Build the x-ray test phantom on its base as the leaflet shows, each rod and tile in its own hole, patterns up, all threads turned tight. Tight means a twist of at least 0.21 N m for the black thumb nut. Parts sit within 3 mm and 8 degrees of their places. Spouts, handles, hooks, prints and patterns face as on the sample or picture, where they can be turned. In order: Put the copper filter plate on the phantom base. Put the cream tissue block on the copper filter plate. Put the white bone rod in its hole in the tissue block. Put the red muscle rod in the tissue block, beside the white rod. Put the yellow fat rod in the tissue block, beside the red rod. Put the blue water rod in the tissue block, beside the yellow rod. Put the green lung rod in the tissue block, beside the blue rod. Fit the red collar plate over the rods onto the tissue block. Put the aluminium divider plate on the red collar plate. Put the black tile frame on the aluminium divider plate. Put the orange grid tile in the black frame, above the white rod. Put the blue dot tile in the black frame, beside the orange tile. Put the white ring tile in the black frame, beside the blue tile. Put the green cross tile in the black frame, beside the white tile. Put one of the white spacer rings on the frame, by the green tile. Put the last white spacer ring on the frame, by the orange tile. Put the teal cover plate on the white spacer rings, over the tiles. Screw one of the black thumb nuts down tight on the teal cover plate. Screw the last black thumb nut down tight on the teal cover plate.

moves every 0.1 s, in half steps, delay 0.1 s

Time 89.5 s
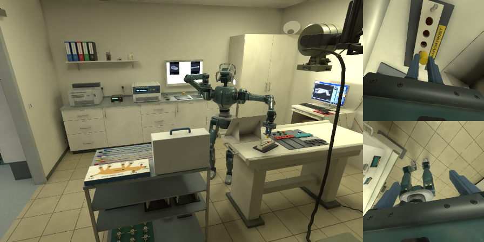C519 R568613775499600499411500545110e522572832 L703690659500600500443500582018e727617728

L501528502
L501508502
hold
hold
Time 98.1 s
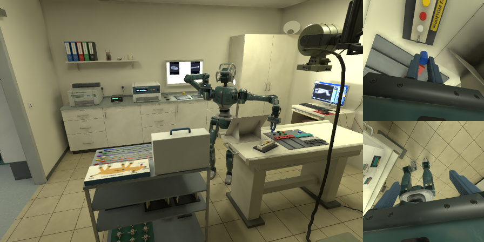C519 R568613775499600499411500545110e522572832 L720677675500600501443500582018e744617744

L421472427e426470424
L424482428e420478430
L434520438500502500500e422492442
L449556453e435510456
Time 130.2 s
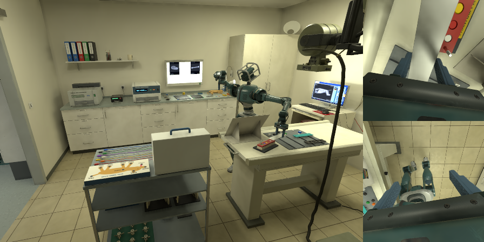C519 R629613847499600500456500590110e626572921 L728688661500600500446500584051e768621724

L445488483498496501500
L473494492
L492498498500498500500
hold
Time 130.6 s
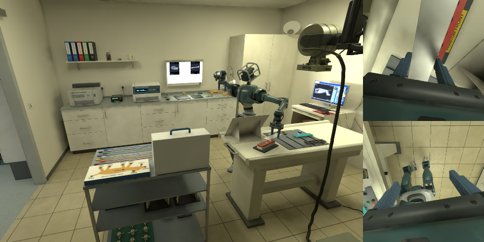C519 R629613847499600500456500590110e626572921 L721686659500600500444501583051e763621721

hold
L483504507
L465508515499500503500
L452510520
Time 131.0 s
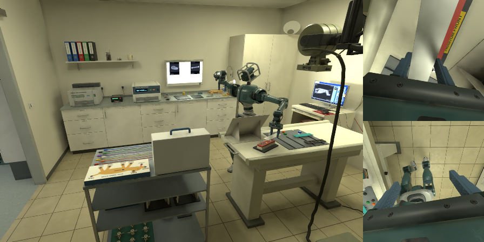C519 R629613847499600500456500590110e626572921 L717687660500600499444500583051e762621721

L452510520499500503500
L465512515
L482514508
L493514504501500502500
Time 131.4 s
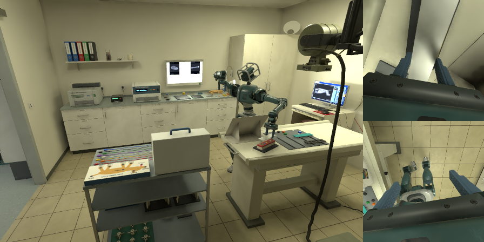C519 R629613847499600500456500590110e626572921 L709690663499600499443500583051e759621720

L498512501
hold
hold
hold
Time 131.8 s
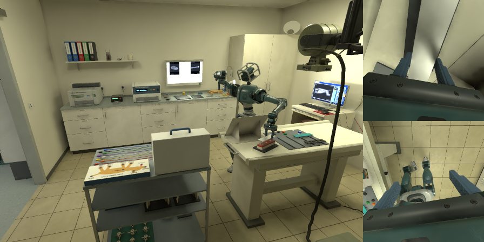C519 R629613847499600500456500590110e626572921 L709692664498600500444499583051e759622720

L500502500
L500506500498500501500
L498510501
L500510500
L500508500
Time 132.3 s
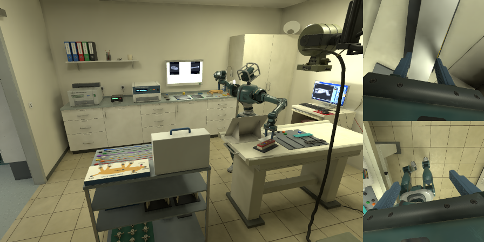C519 R629613847499600500456500590110e626572921 L709693664498600499443500582051e759622719

L500508500
L500510500
L500510500
L500510500
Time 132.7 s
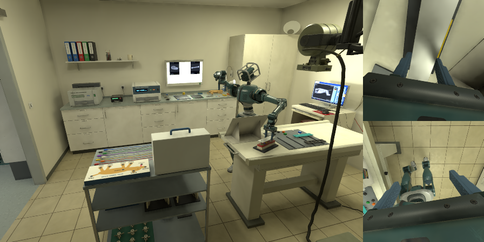C519 R629613847499600500456500590110e626572921 L709696664498600499443500583051e758622719

L500510500
L500508500
L500508500
L500510500
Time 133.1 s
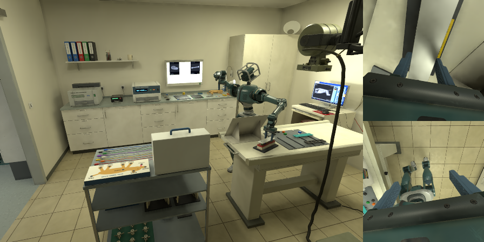C519 R629613847499600500456500590110e626572921 L709698664498600499444500583051e758622719

L500510500
L500510500
L500508500
L500508500
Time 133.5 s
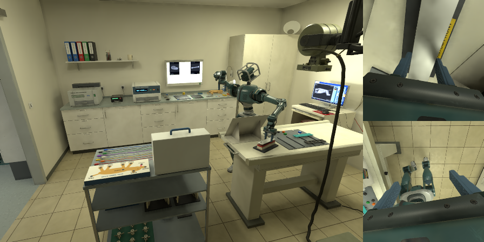C519 R629613847499600500456500590110e626572921 L709700664498600499444500583051e757623719

L500510500
L500510500
L500510500
L501506502
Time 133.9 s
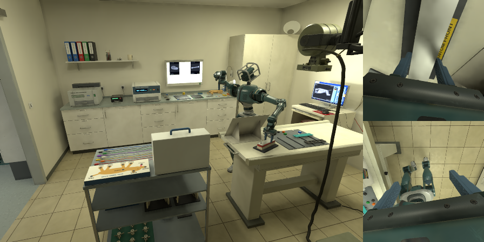C519 R629613847499600500456500590110e626572921 L709702663498600499443500582051e756623719

hold
L500500500
hold
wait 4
L499500498500500500510
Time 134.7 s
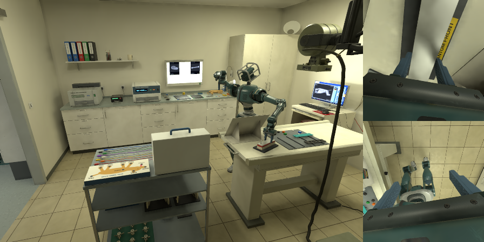C519 R629613847499600500456500590110e626572921 L709703664498600499443500582051e756623719

hold
hold
hold
L500488500500504500500
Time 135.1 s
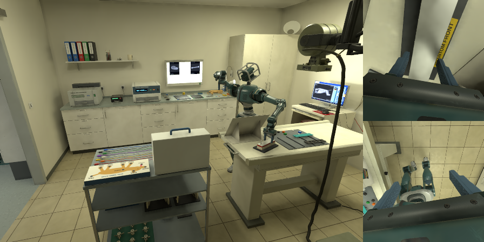C519 R629613847499600500456500590110e626572921 L709703663498600499443500582061e756623719

L500466496499510498500
L501456486499522498500
L504464475500540500500
L505478468502554499504
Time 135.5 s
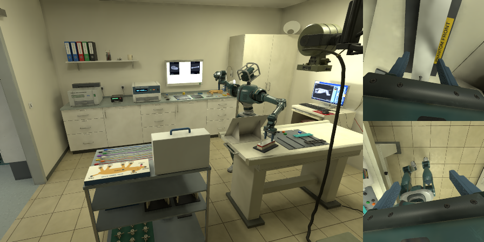C519 R629613847499600500456500590110e626572921 L709696661498600499455500589061e756622719

L506492465501558497500
L506500469499552498500
L504500477500540500500
L501500486500524500500
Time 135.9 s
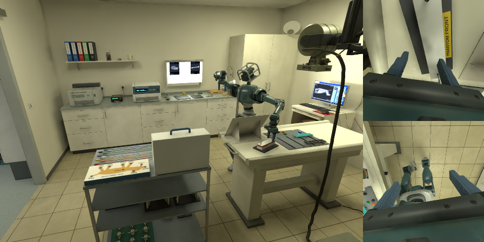C519 R629613847499600500456500590110e626572921 L710694654499600500493500600065e750624717

L501500493500510500500
hold
hold
hold
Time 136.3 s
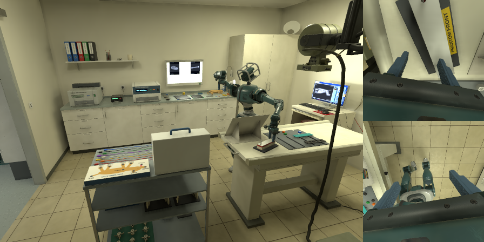C519 R629613847499600500456500590110e626572921 L710694653499600500501500600065e749624717

B496501505
B485504519
L503500501 B471506536
B461508550
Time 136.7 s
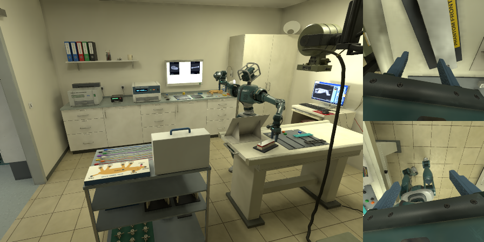C519 R635613844500600500451500587110e629572917 L727694654499600500495500600065e762624720

B456509555
B459509551
B469507539
B484504521
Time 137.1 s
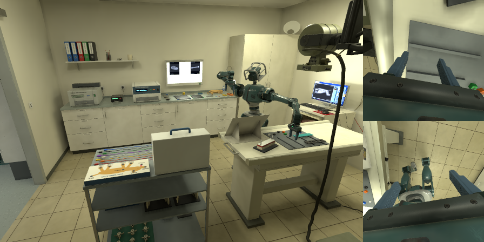C519 R655612836499600500438499578110e636572908 L774694663498600499480500598065e799624733

B492503511
B488508520
B475516538
B463522551
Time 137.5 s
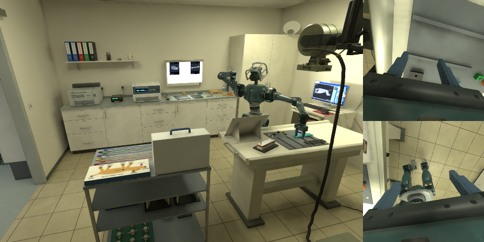C519 R662613831500600500433500574110e640572902 L794694667500600499473500596065e815624739

B460523555
B464521550
B475515535
B489506516
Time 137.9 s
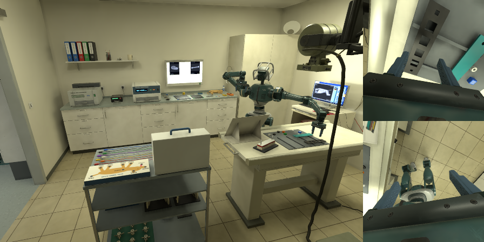C519 R686612824499600500423499563110e653572890 L840694680498600499459500591065e849624754

hold
hold
hold
hold
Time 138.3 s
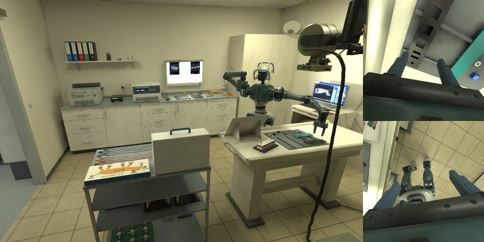C519 R685613823499600500422500563110e652572889 L840694681499600499459500591065e849624754

hold
hold
hold
hold
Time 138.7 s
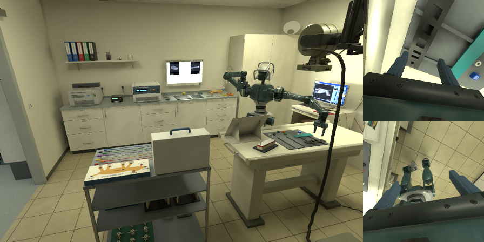C519 R686613823499600500422500563110e653572889 L840694681499600499459500591065e849624755

L501518493500512500500
L498536485500524500500
L497542483502528499500
L500538484502526499500
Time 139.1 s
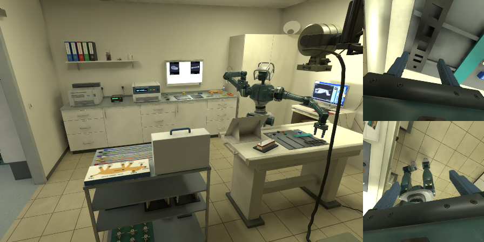C519 R686613823499600500422500563110e653572889 L840700678499600500472500596065e844627751

L500522491500516500500
hold
L500500500
hold
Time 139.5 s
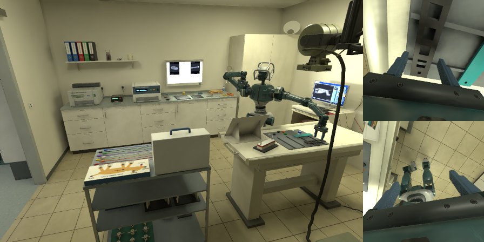C519 R686613823499600500422500563110e653572889 L840703677499600500479500598065e842628750

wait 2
L500518500
L498536501
L497540502
L500532500499500498479
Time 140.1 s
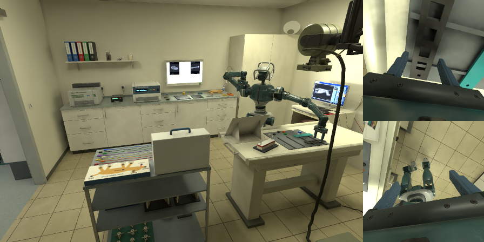C519 R686613823499600500422500563110e653572889 L840708677499600500479500598065e839631749

L500518500
hold
hold
L500496500
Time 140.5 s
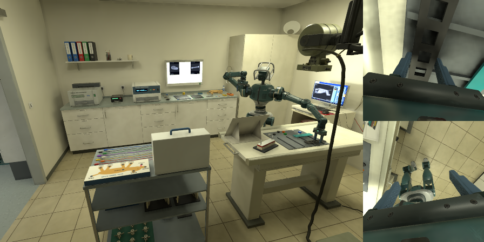C519 R686613823499600500422500563110e653572889 L840712677500600500479500598051e838632749

L501476502500494500500
L502452503500484500500
L503428510500466500490
L504410516500450500500
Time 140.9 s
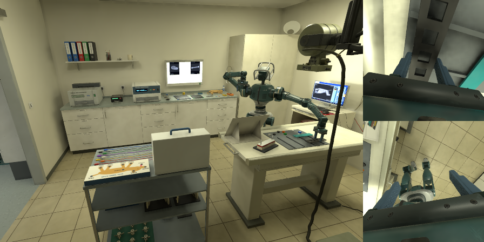C519 R686613823499600500422500563110e653572889 L840704678500600500470500595051e844627751

L505406518500442500500
L504416516500442500500
L502436512500454500500
L500458509501470502500
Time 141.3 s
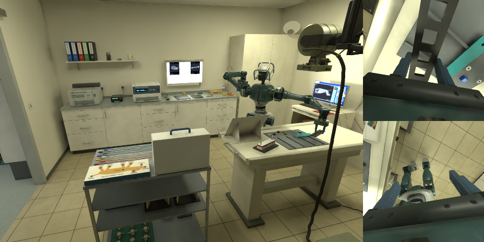C519 R686613824499600500422500563110e653572889 L841685681500600499434501575051e852622756

L500480504501484502500
L500494500
hold
hold
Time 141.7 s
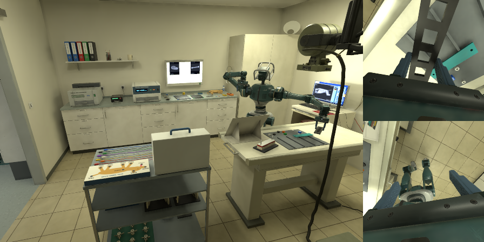C519 R686613823499600500422500563110e653572889 L841681682500600500427500568051e852621757

hold
hold
B503498495
B511493481
B520485463
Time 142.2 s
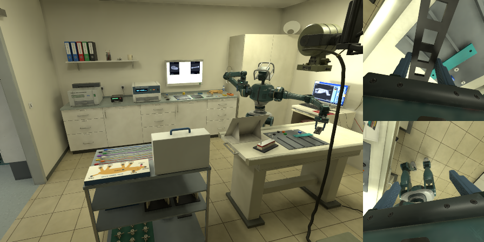C519 R684612825499600500424499565110e651572891 L836681680499600500428499570051e848621754

L493498499499500498500 B528480450
B530478445
B527480450
B520485464
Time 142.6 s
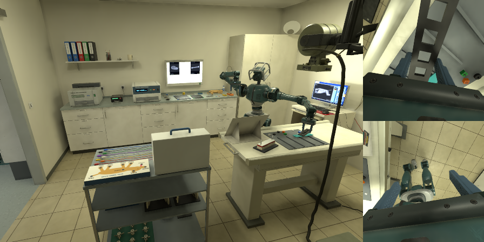C519 R663613835499600500435500576110e642572905 L790681668500600500440500580051e815621739

B510493482
B507497488
B514496477
B526492460
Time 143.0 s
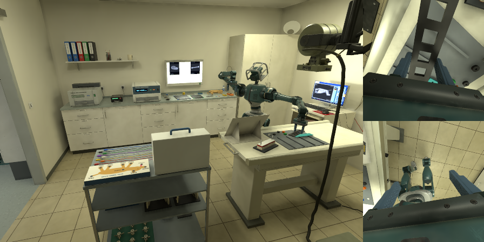C519 R658612839499600500440499580110e640572911 L774681664499600499445500583051e802621734

B534489448
B535488446
B530489453
B520493469
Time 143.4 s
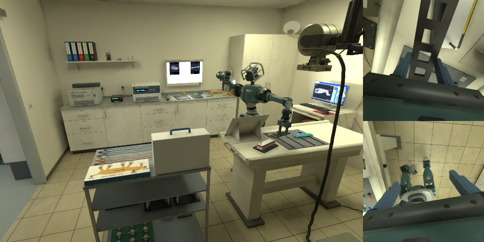C519 R639613848499600500453500588110e635572922 L728681658500600500459500591051e767621722

B508497488
hold
hold
hold
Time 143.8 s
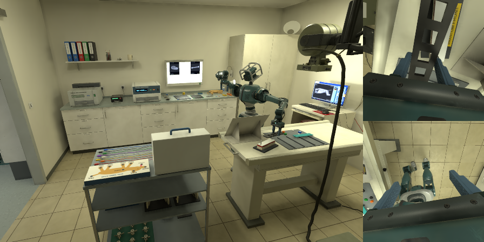C519 R638612850499600500455500589110e634572923 L723681657499600499460500592051e763621721

hold
hold
hold
hold
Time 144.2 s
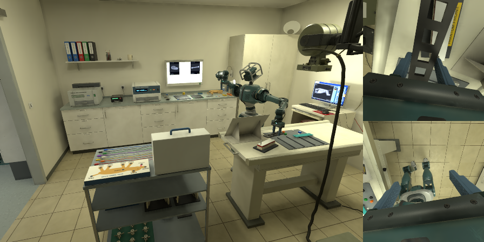C519 R638613850499600500455500589110e634572923 L722681657500600500460500592051e763621721

hold
L497510504500490500500
L494518506500478500500
L492522507500474500500
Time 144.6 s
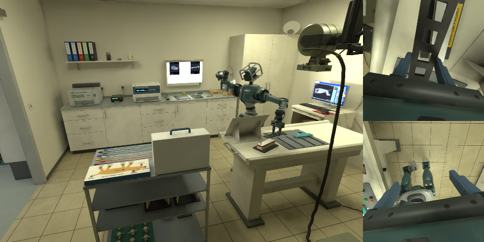C519 R638613850499600500455500589110e634572923 L722683658500600500453500588051e763622721

L492520507500478500500
L496510505500488500500
hold
hold
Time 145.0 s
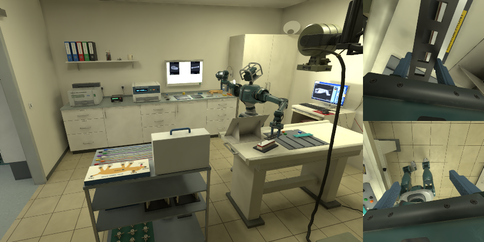C519 R638613850499600500455500589110e634572923 L720686659500600500444500583051e763622721

hold
hold
L502500499
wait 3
L483504507
L466508517500498500500
L453508522
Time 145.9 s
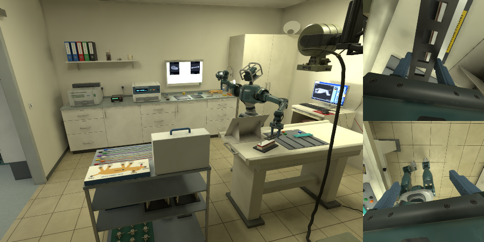C519 R638613850499600500455500589110e634572923 L718687660500600500444500583051e762623721

L453510522
L465512515501500502500
L482514508
L495514503
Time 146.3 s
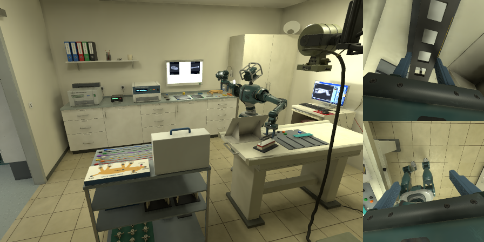C519 R638613850499600500455500589110e634572923 L710689664500600500444500583051e759623720

L498512501
L500508500
hold
hold
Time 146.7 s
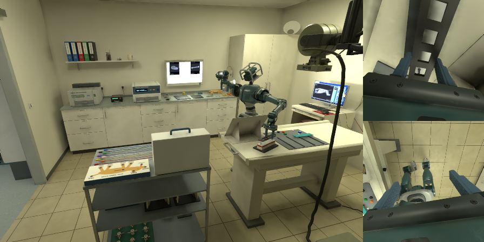C519 R638613850499600500455500589110e634572923 L709692664499600500444500583051e758624720

L500498500
hold
L500502500
L500508500502500499500
L498510501
L498510501
